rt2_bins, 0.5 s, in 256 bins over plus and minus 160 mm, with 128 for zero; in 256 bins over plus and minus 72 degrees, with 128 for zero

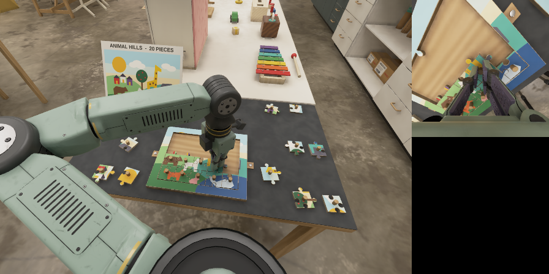R 563 30 34, 0 0 -100, -77 -64 0, 8. Base. Camera 233 12 529, 65 10 -75, 15 -99 0

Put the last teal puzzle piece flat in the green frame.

0 128 128 128 128 128 128 199 128 128 128
